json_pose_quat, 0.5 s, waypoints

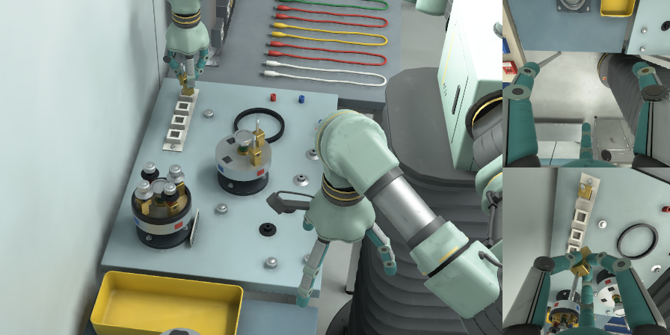R 617 -241 144, 0 0 -100, -95 32 -1, 12, tips 0 -16 146, 8 4 144, -13 10 146. L 329 412 329, 0 0 -100, 45 -89 0, 142, tips 0 82 147, 71 -41 147, -71 -41 147. Base. Camera 429 1178 1266, 2 -71 -70, -100 -5 2
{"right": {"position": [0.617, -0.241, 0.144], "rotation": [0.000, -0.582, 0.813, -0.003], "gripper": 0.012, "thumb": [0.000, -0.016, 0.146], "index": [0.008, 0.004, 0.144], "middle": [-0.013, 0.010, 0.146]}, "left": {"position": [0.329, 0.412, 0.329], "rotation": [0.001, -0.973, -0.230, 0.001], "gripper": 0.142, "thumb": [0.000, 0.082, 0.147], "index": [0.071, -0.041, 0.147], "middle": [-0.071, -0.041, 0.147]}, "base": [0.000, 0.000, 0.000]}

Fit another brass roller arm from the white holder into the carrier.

{"right": {"position": [0.582, -0.177, 0.176], "rotation": [-0.002, -0.916, 0.400, 0.002], "gripper": 0.000, "thumb": [0.000, -0.007, 0.142], "index": [0.005, 0.003, 0.143], "middle": [-0.006, -0.004, 0.140]}, "left": {"rotation": [0.002, -0.973, -0.230, 0.001]}}
